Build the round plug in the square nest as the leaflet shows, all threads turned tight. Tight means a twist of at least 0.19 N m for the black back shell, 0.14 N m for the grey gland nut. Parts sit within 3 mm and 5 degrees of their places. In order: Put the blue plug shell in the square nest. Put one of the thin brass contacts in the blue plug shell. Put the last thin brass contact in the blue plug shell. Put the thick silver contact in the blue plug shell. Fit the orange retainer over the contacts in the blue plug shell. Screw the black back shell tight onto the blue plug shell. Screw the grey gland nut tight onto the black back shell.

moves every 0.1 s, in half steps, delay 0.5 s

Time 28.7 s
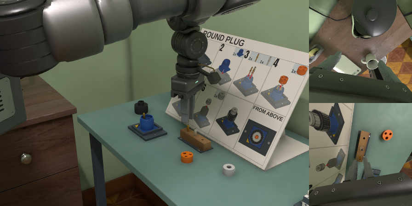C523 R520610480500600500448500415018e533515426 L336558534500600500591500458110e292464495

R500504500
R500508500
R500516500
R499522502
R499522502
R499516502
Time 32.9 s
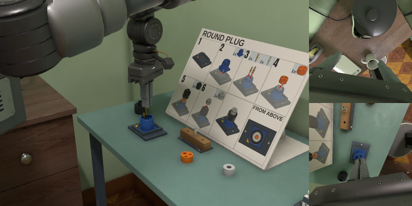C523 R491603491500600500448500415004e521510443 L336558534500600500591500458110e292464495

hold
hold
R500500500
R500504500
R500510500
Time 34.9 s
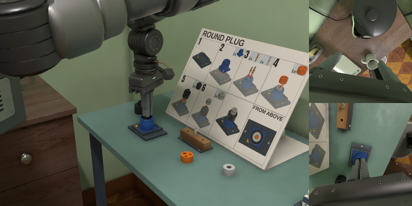C523 R491611491500600500448500415004e521516444 L336558534500600500591500458110e292464495

R500500500500500500510
R500500500500500500509
hold
hold
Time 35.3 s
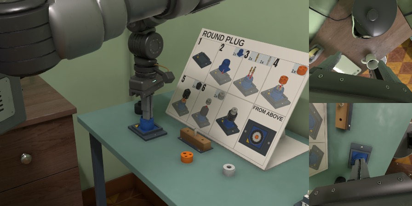C523 R491612491500600500448500415004e521517444 L336558534500600500591500458110e292464495

hold
hold
R498498499
R500494500
R500490500
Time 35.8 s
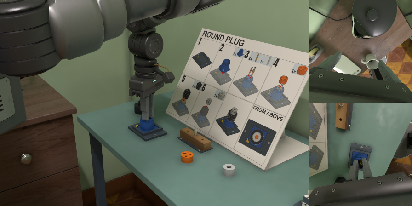C523 R491612491500600500448500415013e521517444 L336558534500600500591500458110e292464495

R500486500
R501482498
R509480495
R526482488500498500500
R543486479500496500507
R570492465500494500500
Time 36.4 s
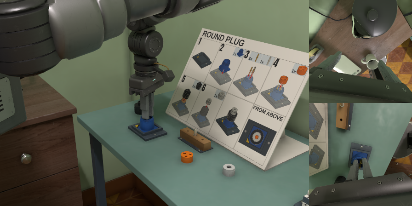C523 R491611491500600500448500415013e521516444 L336558534500600500591500458110e292464495

R590500454500494500500e546492436
R603506447500492500500e547494429
R602508449500492500500
R588510455500494500500
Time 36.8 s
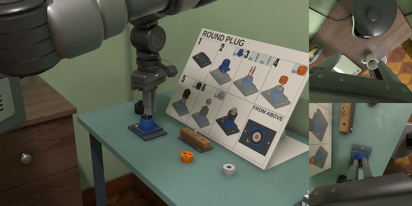C523 R494607489500600500448500414013e522514442 L336559535500600500591500458110e292464495

R568512464500496500500
R542512478
R523510489498498499500
R509506495
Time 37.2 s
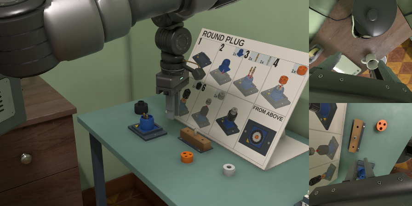C523 R514608479500600500453500412020e533512427 L336558534500600500591500458110e292464495

R503504499
hold
hold
hold
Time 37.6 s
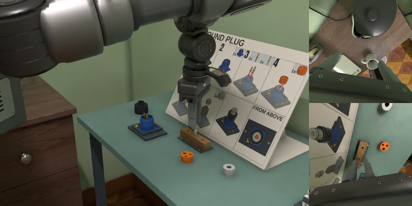C523 R525610473500600500455500411020e536514420 L336558534500600500591500458110e292464495

R500504500
R500508500
R502516501
R501522503
R501522503
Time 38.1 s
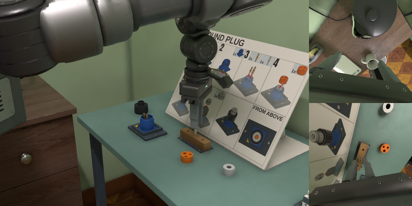C523 R525611473500600500455500411020e536514420 L336558534500600500591500458110e292464495

R500516500
hold
hold
hold
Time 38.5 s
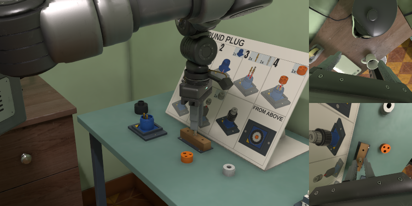C523 R525612473500600500455499410020e536516420 L336558534500600500591500458110e292464495

R500500500500500500480
hold
hold
hold
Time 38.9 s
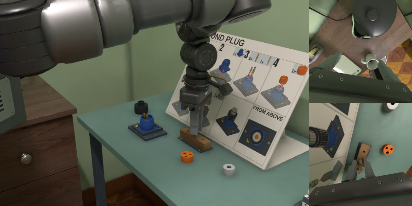C523 R525616473500600499455499410020e536518421 L336558534500600500591500458110e292464495

hold
hold
hold
hold
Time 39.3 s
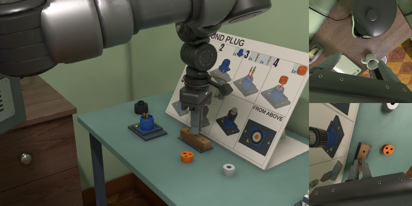C523 R525616473500600499455499411007e536518421 L336558534500600500591500458110e292464495

R500496500
R500494500
R500488500
R500482500
R500476500
R500472500500498500500
R491466505500492500500
R481460513500482500500e491470509
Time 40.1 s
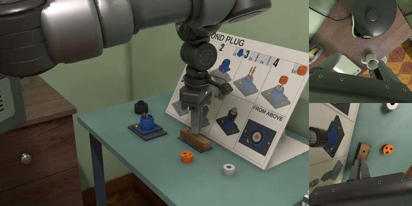C523 R525615473500600500455499410006e536517421 L336558534500600500591500458110e292464495

R459460525500464500500e481464526
R443462537500448500500
R421468551500428500500
R407472560500416500500
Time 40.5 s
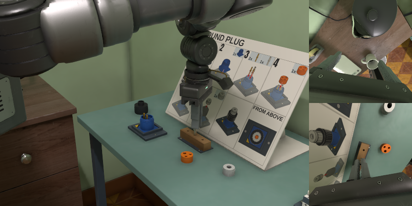C523 R525611474500600500456500410006e536515420 L336558534500600500591500458110e292464495

R404484563500412500500
R411492557500418500500e440480571
R429502546502434501500
R449506533502452501500
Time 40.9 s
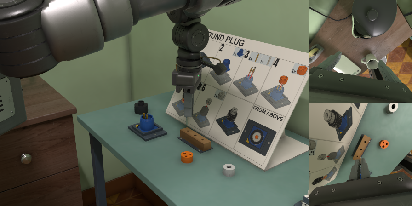C523 R518603478500600500477500403006e533509424 L336558534500600500591500458110e292464495

R471514519500472500500
R487516509500488500500
R496516503
R500514500
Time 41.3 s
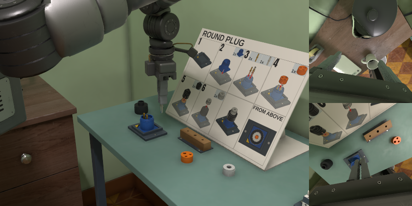C523 R500600490500600500534499406006e522505439 L336559534500600500591500458110e292464495

R501510498
R500506500
R500502500500498500500
hold
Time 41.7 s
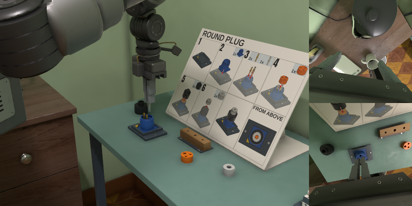C523 R493602495500600500555500416006e517505446 L336558534500600500591500458110e292465495

hold
hold
hold
R501502498
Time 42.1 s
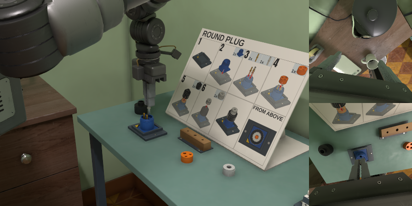C523 R493604495500600500555500416006e517507446 L336558534500600500591500458110e292465495

R501506498
R501508498
R502510501
R500512500
R500512500
R500512500
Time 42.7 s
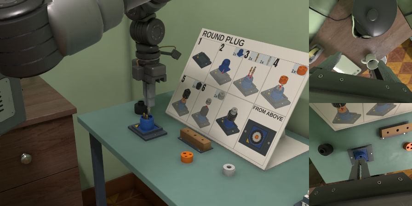C523 R493605495500600500556500417006e517507446 L336558534500600500591500458110e292465495

R500512500
R500512500
R500512500
R501512498
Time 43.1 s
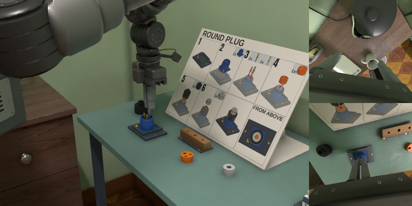C523 R493607495500600500556500417006e517508446 L336558534500600500591500458110e292465495

R499512497
R501512498
R500512500
R500510500
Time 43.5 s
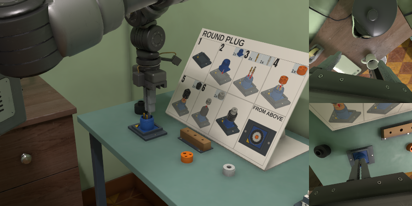C523 R493609495500600500556500417006e517510447 L336558534500600500591500458110e292465495

hold
hold
R500502500500500500510
R500502500500500500508
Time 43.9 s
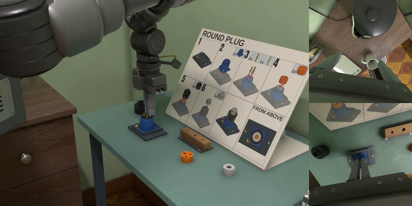C523 R493611495500600500556500417006e517511447 L336558534500600500591500458110e292465495

hold
hold
hold
hold
R500496500
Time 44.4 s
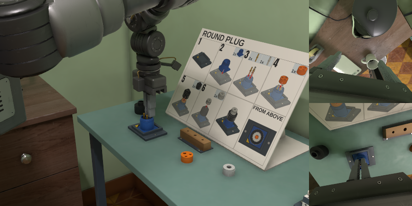C523 R493612495500600500556500417012e517512447 L336558534500600500591500458110e292465495

R500494500
R500490500
R501486498
R502480496
R504478491500496500500
R513478477500484500500
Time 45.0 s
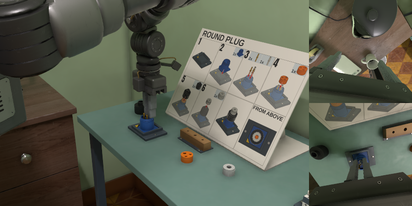C523 R493612495500600500556500417014e517512447 L336558534500600500591500458110e292465495

R524480458500470500536e526470464
R538486434499454502500
R548494412499440502500
R559504395500428500500e570506405
